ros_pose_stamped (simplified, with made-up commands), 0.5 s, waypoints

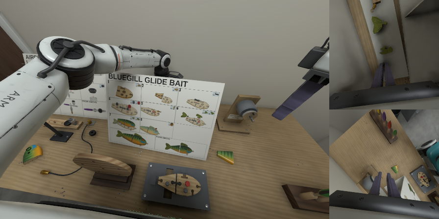R 400 -295 228, -1 0 -100, -69 72 0, 19. L 618 77 21, 7 -1 -100, -99 13 -7, 7. Base. Head 7 46. Camera 150 10 458, 69 8 -72, 12 -99 0
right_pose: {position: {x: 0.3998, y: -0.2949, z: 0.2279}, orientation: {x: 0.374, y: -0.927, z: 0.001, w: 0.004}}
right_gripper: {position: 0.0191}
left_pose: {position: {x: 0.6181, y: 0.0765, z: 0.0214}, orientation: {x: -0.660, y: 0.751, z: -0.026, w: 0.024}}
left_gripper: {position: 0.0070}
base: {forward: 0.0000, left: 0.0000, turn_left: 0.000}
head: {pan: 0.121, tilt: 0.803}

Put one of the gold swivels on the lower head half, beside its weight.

right_pose: {position: {x: 0.3998, y: -0.2948, z: 0.2281}, orientation: {x: 0.374, y: -0.927, z: 0.001, w: 0.004}}
left_pose: {position: {x: 0.5810, y: 0.0563, z: 0.1987}, orientation: {x: -0.569, y: 0.822, z: -0.019, w: 0.022}}
left_gripper: {position: 0.0001}
base: {forward: -0.0001, left: 0.0000, turn_left: 0.000}
head: {pan: 0.119, tilt: 0.804}
